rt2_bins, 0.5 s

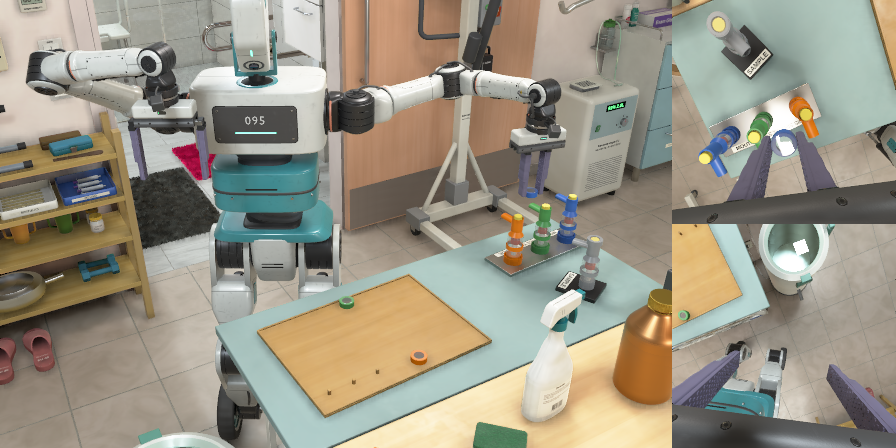R 320 -160 360, 0 0 -100, 1 -100 0, 128. L 95 689 206, 0 -1 -100, 32 -95 1, 36. Base. Camera 1713 281 1030, -87 -5 -50, -5 100 -2

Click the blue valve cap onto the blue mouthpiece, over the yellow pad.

0 128 128 128 128 128 128 0 83 207 141 128 128 128 206 128 128 128
